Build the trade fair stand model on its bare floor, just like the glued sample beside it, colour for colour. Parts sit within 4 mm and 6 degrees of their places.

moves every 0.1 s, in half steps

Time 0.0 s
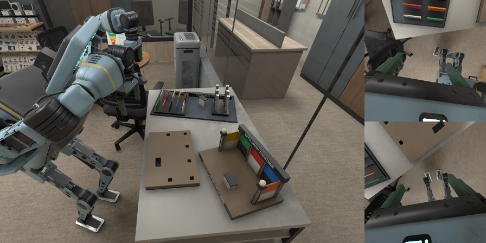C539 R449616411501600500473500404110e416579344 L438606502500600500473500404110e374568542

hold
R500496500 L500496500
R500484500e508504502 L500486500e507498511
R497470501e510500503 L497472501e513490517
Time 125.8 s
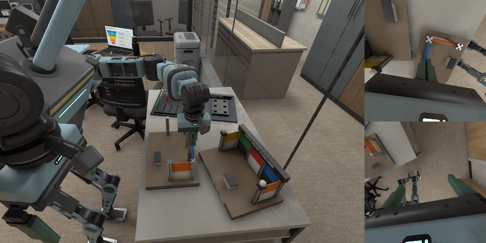C539 R455580287501600500492500400110e403561244 L511632370499600500400499492003e474583438

L500510500
L500508500
hold
L500502500
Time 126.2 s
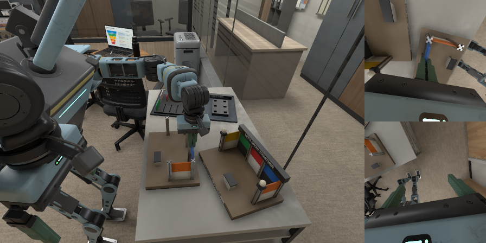C539 R455580287501600500492500400110e403561244 L511633370499600500400499492003e474584438

hold
hold
L500518500
L500536500
L500550500
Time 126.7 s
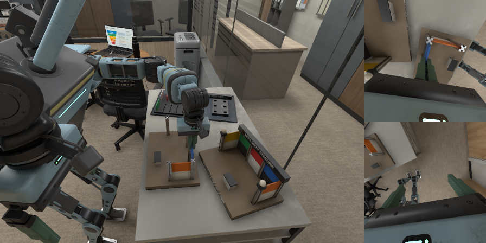C539 R455580287501600500492500400110e403561244 L511637370499600500400499492003e474586438

L500552500
L500546500
L500532500
L500516500
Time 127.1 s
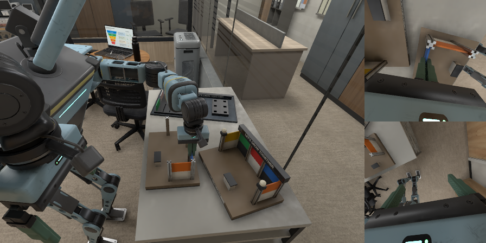C539 R455580287501600500492500400110e403561244 L511646370499600500400499492003e474591438

hold
hold
L500502500500500500517
hold
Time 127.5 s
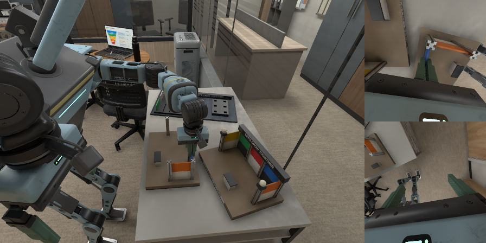C539 R455580287501600500492500400110e403561244 L511647370499600500400499492011e474591438

hold
hold
L500496500
L500484500
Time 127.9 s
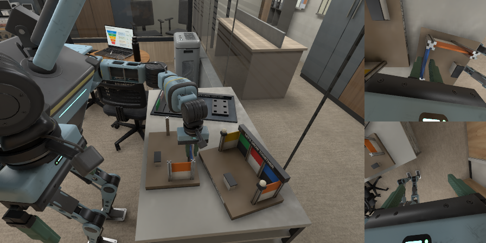C539 R455580287501600500492500400110e403561244 L511647370499600500400499492020e474591438

L499470502
L497458517e503474518
L493456535500502500503e503472537
L490462564500504500500e501480568
